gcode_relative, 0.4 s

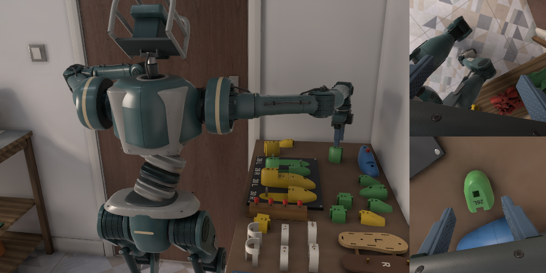R 421 -626 92, 0 1 -100, 95 -32 -1, 61. L 250 120 202, 0 -1 -100, 70 -71 1, 110. Base. Camera -1173 -423 716, 91 20 -36, 20 -98 -4

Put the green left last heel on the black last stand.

T1 G91 G1 X0.3 Y-0.2 Z-2.8 A0.1 B-0.2 C-0.1 S61.4
